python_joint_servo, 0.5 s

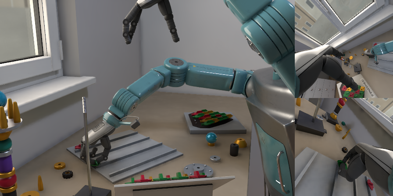R joints 122 15 -111 72 77 -43 47, 738 -35 17, 7 4 -100, 93 36 8, 0, tips 18 36 107, 19 53 108, 6 44 74. L joints 158 16 -80 66 94 -106 52, 561 87 416, 0 0 -100, -100 0 0, 96, tips 15 12 123, 21 -106 124, 4 -106 125. Torso joints 82. Base. Camera 618 846 464, -5 -96 -26, -100 6 -1
right.servo_j([2.133, 0.269, -1.934, 1.250, 1.338, -0.750, 0.818])
right.gripper.move(0.000)
right.move_thumb(0.018, 0.036, 0.107)
right.move_index(0.019, 0.053, 0.108)
right.move_middle(0.006, 0.044, 0.074)
left.servo_j([2.765, 0.274, -1.392, 1.155, 1.633, -1.842, 0.905])
left.gripper.move(0.096)
left.move_thumb(0.015, 0.012, 0.123)
left.move_index(0.021, -0.106, 0.124)
left.move_middle(0.004, -0.106, 0.125)
torso.move(0.082)
base.move(0.000, 0.000, 0.000)

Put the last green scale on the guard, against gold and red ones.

right.servo_j([2.148, 0.276, -1.920, 1.255, 1.358, -0.766, 0.796])
right.move_thumb(0.018, 0.040, 0.104)
right.move_index(0.020, 0.048, 0.105)
right.move_middle(0.006, 0.044, 0.070)
